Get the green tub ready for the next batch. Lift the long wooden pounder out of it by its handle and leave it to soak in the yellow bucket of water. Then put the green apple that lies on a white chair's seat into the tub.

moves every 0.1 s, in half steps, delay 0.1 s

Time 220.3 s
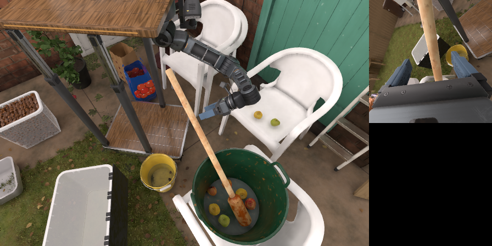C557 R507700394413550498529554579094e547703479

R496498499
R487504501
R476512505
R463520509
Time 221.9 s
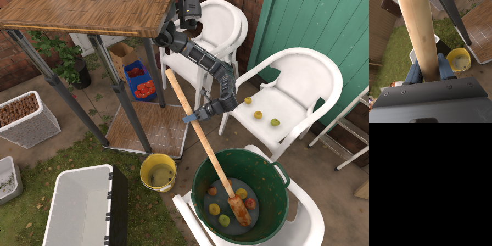C557 R485713396414550498529553580037e540715481

hold
R498496500
R498494498
R500482490501496504500
R503468476503494507500
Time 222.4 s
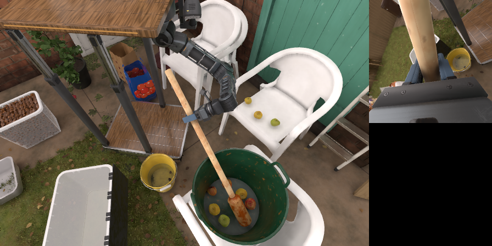C557 R485713395413550498528553580037e540715481

R506450460506492509500
R511434445507488514500
R518424434509484516500
R525420428509482518500
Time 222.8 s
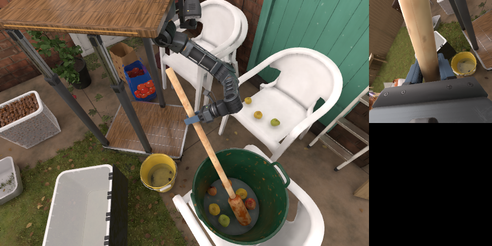C557 R487701385409542493517551584037e541711474

R532418423509480518500
R537422422509480518500
R543426421509480518500
R549428422509482518500
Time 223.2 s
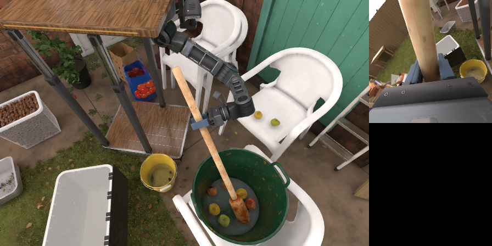C557 R495685368406529484498545589037e543701463

R555434423509482518500
R559436422509480518500
R560436425509478518500
R560434427509478518500
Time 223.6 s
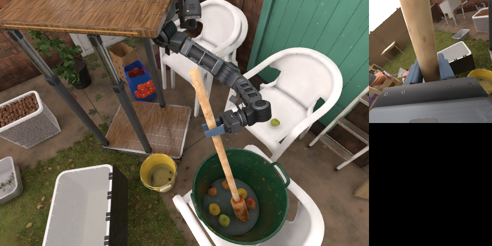C557 R507672351405516473480536591037e542691451

R560428427509478516500
R554422427507476514500
R549414430505474513500
R546408434506472511500
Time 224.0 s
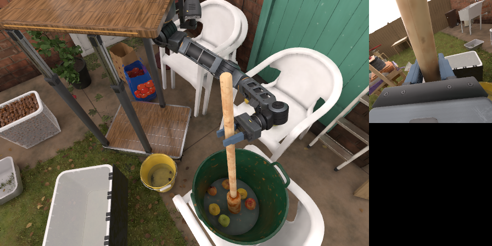C557 R520658334409506458460521589038e539678440

R544404438506472509500
R541400441506470509500
R537394450507470507500
R532388464507470507500
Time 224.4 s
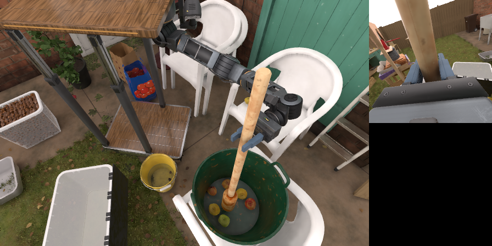C557 R530639320420501440441508580037e534662432

R520384482507472507500
R510380500505474507500
R494380519501480504500
R483386531498484502500
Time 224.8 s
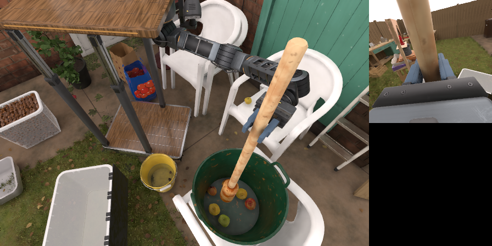C557 R534616317433501426426499567037e536650434

R473390539496486499500
R469394543498488498500
R469398543498490498500
R469398543498490498500
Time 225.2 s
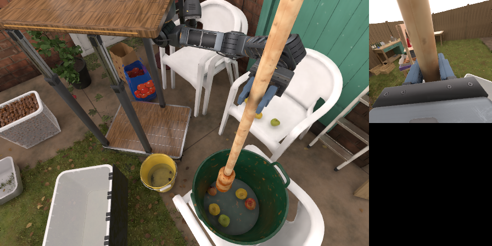C557 R528593325440500420420499560037e542642444

R469398543498490500500
R469398541498490500500
R472406537498492500500
R475420534498492498500
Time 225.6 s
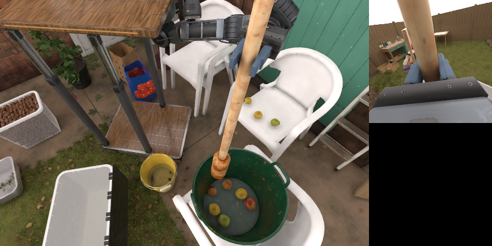C557 R522572333447500415415498553037e544629452

R481440525
R487458516496496497500
R494476509
hold
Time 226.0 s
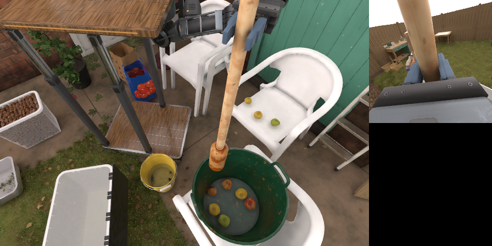C557 R518562338450500413413500550037e542620457

hold
hold
R496494501502500500500
hold
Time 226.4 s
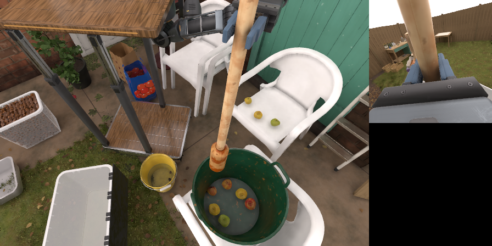C557 R518562338450500413413500550037e542620457

R491494506498502500500
R477494512498504500500
R459496518500508500500
R440500524502512500500
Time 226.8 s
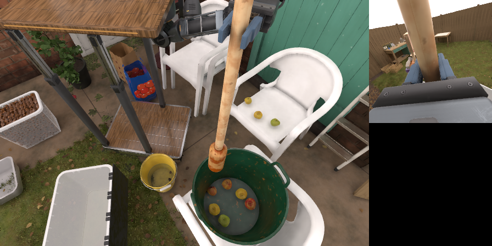C557 R515562339448499414414501552037e543620457

R424506531502516500500
R410512539502518500500
R404522541500520500500
R400534541500522498500
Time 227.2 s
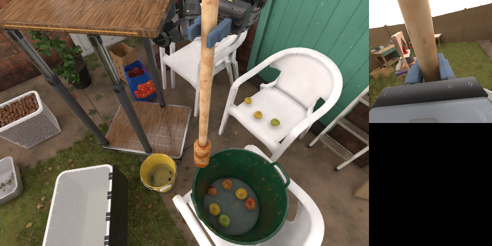C557 R498566346438499421421499562037e545623460

R402544539500524498500
R408552538500524498500
R413560537502524498500
R419568534503524496500
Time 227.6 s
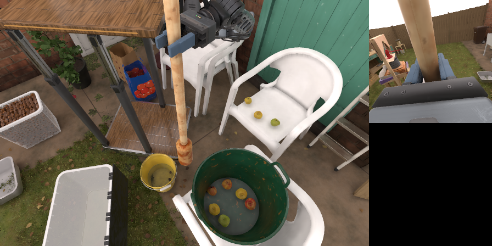C557 R477577354426498433433500574037e548631459

R424576531503524496500
R431582529500524498500
R436586525500522498500
R439586526502522498500
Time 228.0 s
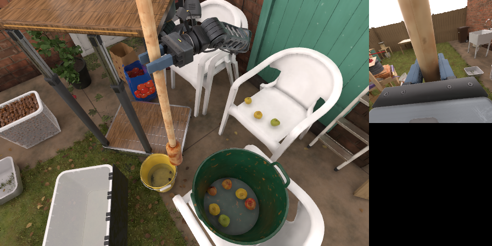C557 R461595360415499447447500585037e549645455

R441586527502522498500
R439586526502522498500
R439586526502522498500
R439586526502522498500
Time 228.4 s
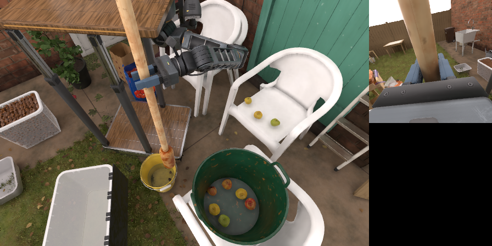C557 R449616365408499462462500592037e547663450

R439586526502520498500
R441586527502520498500
R443586529502522498500e476566487
R444586531502522498500e475564491
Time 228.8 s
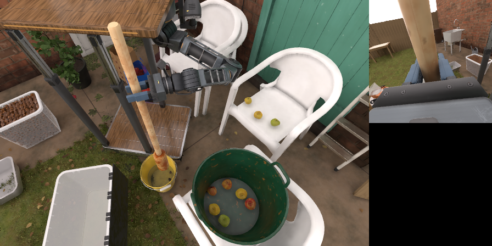C557 R436637371403499477477500597037e542680445

R446586534502520498500
R450586535502520498500
R452586535502520498500
R452588537500520498500
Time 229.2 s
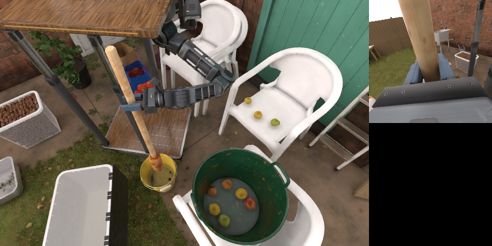C557 R424657378400499492492500600037e535696444

R455586538500520498500
R461582539502520498500
R466574536502518498500
R471560531502514498500
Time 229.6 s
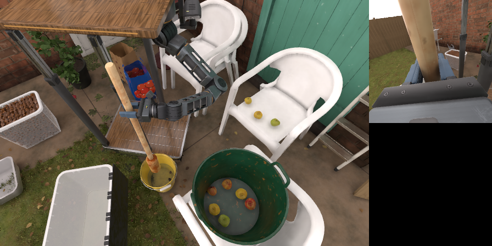C557 R415677385400499507507500600037e527711445

R478546526500510498500
R486528518500506498500
R492514511500504498500
hold
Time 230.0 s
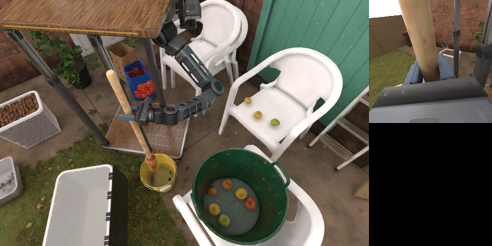C557 R411688390401499514514500599037e522718448

hold
hold
hold
hold
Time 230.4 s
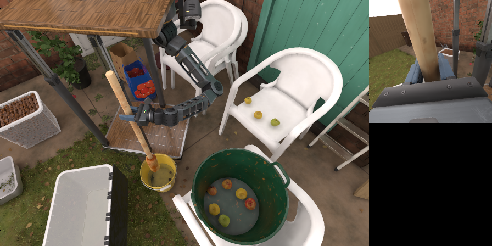C557 R411688390401500514514500599037e522718448

R499492504
hold
hold
hold
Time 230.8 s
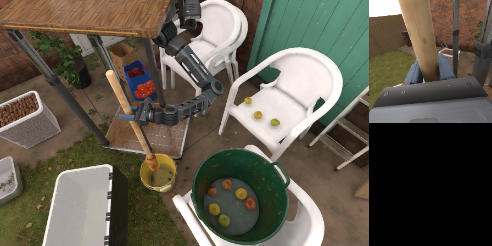C557 R411688390401500514514499599037e522718448

R502510502
R508530502498502500500
R516552501
R523570499500502498500
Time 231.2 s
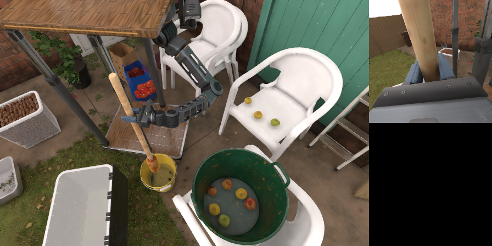C557 R413693390401499515515501599037e522721450

R522586501503504496500
R520596502503504496500e488528528
R509600504501504496500e485526521
R497600505501506494500e481524514
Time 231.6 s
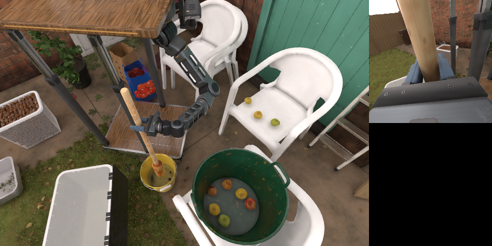C557 R418714390401500517517501599037e519728457

R480596506500506492500e477520503
R468590508500504490500e478516498
R457582511500502488500e476514495
R448578514500502488500e473512490
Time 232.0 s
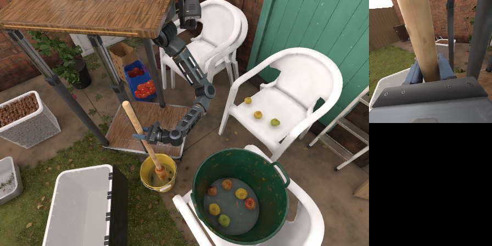C557 R413737391402505520521501598037e513734459

R442572515500504488500
R436570515499504485500
R429564516497502483500
R425560517497502483500
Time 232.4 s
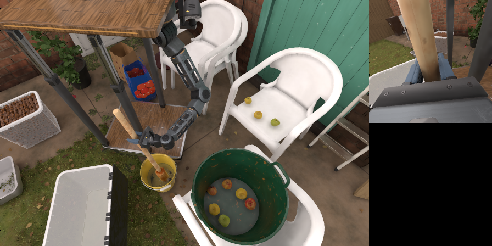C557 R399754394404514523523499597037e506737456

R421556516497502483500
R415554517498502481500
R408548520498502479500
R406544521498502479500
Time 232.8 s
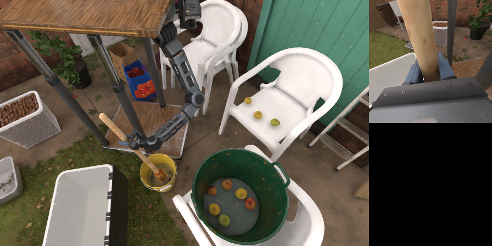C557 R381767398407525525526498597037e497738450

R406542519496502479500
R404542519496502479500
R406542519494502478500
R410546520494502478500
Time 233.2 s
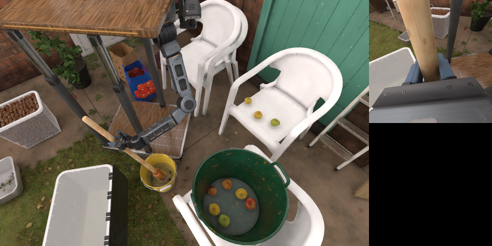C557 R359778403412539527528495596037e484736439

R419546518496500481500
R427546516495500483500
R438542514497502485500
R447536509496502489500
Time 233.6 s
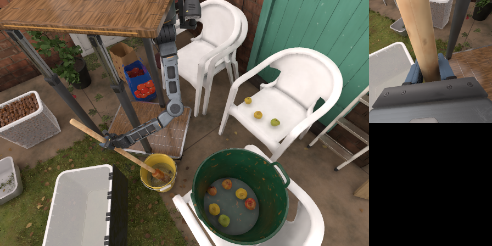C557 R342789407419552527528494596037e468733431

R453534509496500489500
R456534507498500491500
R464526505497500493500
R475518503497500495540
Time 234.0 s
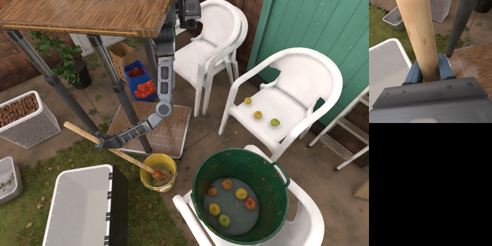C557 R331798409424559527529492596037e453731428

R487508501498500498540
R494500501500500500540
R498496500500500502540
R500498502500500502536
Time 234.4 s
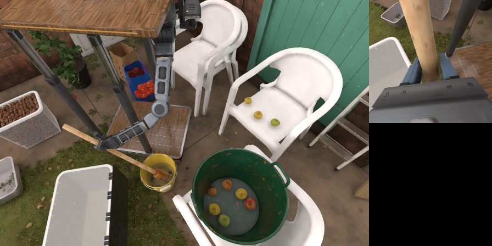C557 R329800409425560527528492596048e448730428

hold
hold
hold
hold
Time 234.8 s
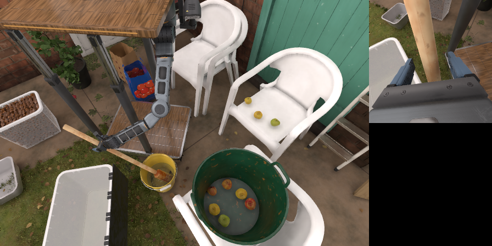C557 R329800409425560527528493596080e448730428

hold
hold
hold
hold
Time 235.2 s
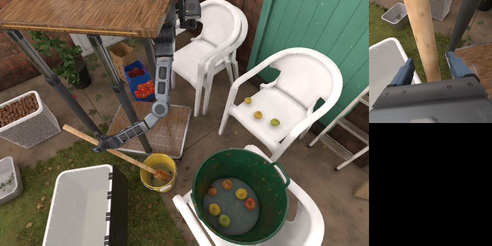C557 R329800409424560527528493596080e448730428

R500498500
hold
hold
hold
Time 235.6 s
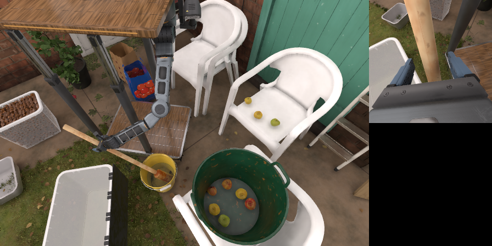C557 R329800409425560527528493596080e448730428

R511486498498500500503
R522472492498500500510
R539456488
R554444487502498498514
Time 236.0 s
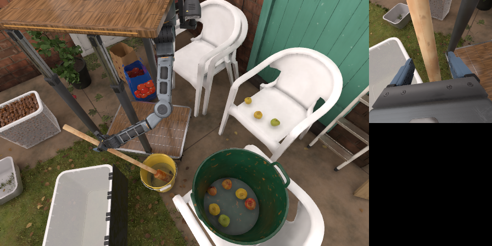C557 R332796408425560526528493596083e452729427

R572442486504494499500
R586446491506492499500
R597456497509488498500
R600468502511484496500
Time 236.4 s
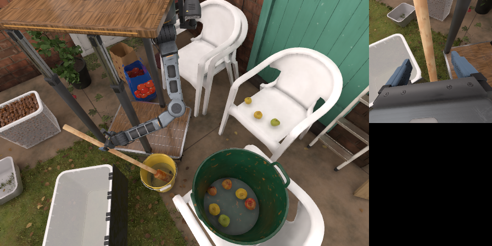C557 R350784405424560524523490597094e471726424

R603474505513484497500
R603478507513484499500
R605480507513482499500
R605480507513482497500
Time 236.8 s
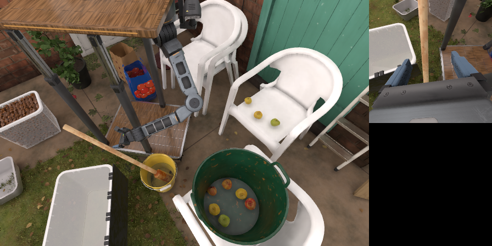C557 R373779406422559519509481598094e495724431

R605480507513482497500
R605480507513482497500
R605480507513482497500
R605482505513482497500
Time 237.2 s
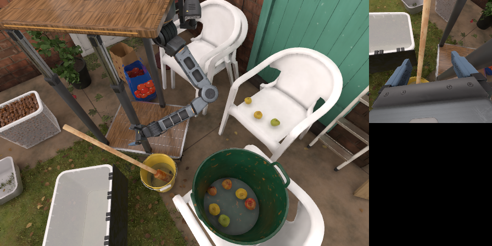C557 R397775407421560513494472596094e516720443

R605482503511482496500
R607482504511480496500e569472571
R605484503511480494500e562472574
R604486501511480494500e555468569
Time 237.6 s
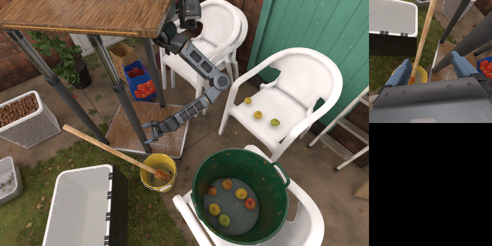C557 R421771409421561506479464591094e533714458

R604486501511478494500
R608488502511478494500
R606488499510478492500
R607490496510476492500
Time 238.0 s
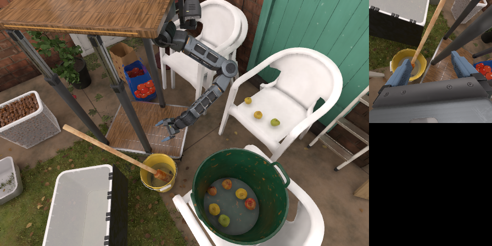C557 R445769409423564498462458583094e544706473

R605492495510476492500
R609492496510474490500
R607494496508474489500
R608496494508474489500
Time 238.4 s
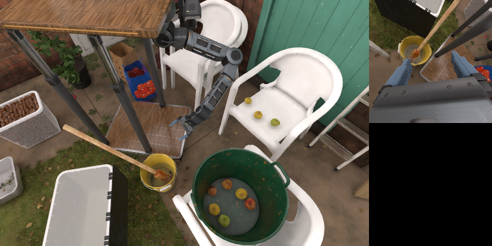C557 R469767408430570488444456570094e551696487

R608498494509474488500
R610498492509472486500
R610498492509472486500
R610500490507472487500
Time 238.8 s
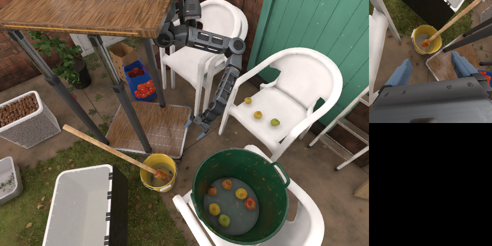C557 R494767406440577479427457553094e555688496

R612502491507472485500
R612502491508470483500
R610502490508470483500
R610502492508470483500
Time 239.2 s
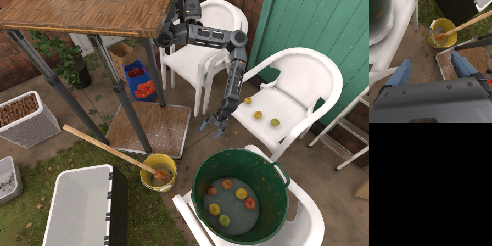C557 R519768404454585472413464533094e557680500

R609500496508468483500
R612500501508468483500
R613500507507468485500
R612500513505466485500
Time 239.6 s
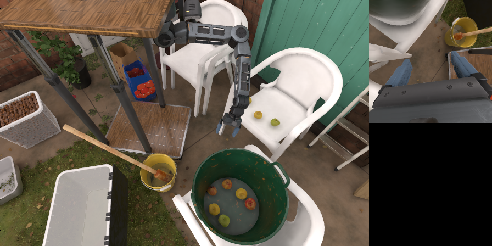C557 R545769404472591468404473508094e558673501

R609498518505466485500
R609498525507466485500
R608496529505466485500
R607494534505466485500
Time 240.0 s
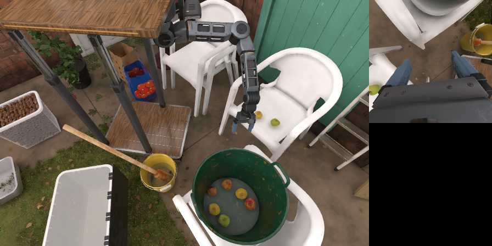C557 R569769408490594468403484482094e559668503

R604494542505466487500
R602494548503466486500
R597492553503466486500
R596492559502466488500
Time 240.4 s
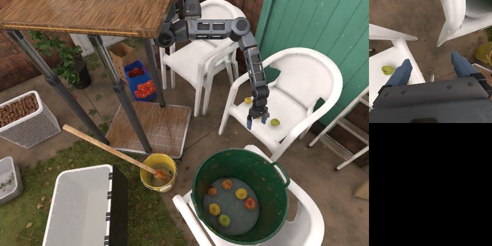C557 R593769418508595470410494457094e559664505

R589490561502468490500
R588490567502468488500
R585488571500468488500
R583488574500468490500
